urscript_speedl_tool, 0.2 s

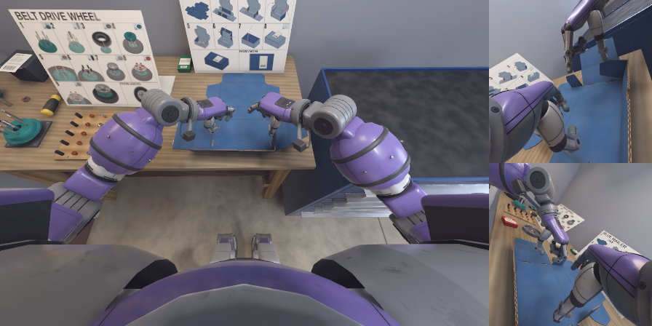R 51 415 331, -26 93 26, -69 -36 62, 58, tips 15 -4 125, 15 94 127, 6 43 74, -10 40 65. L -76 466 356, 15 98 14, -75 20 -63, 17, tips 17 -24 107, 17 -69 108, 6 -44 74, -10 -40 66. Base. Head 0 66. Camera 535, 0 91 41, 100 0 0

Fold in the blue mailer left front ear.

speedl(in_tool([-0.035, 0.046, 0.082, 0.26, 0.16, -0.34]), a=5) # right
rq_move(106) # right
set_thumb([0.000, 0.006, 0.000]) # right
set_index([0.001, -0.015, 0.001]) # right
set_middle([0.000, 0.000, 0.000]) # right
set_ring([0.000, 0.000, 0.000]) # right
speedl(in_tool([0.008, 0.131, -0.116, 0.01, -0.07, -0.59]), a=5) # left
rq_move(202) # left
set_thumb([0.000, 0.007, 0.002]) # left
set_index([-0.001, -0.009, 0.000]) # left
set_middle([0.000, 0.000, 0.000]) # left
set_ring([0.000, 0.000, 0.000]) # left
set_base([0.000, 0.000, 0.00])
set_head([0.00, 0.00])
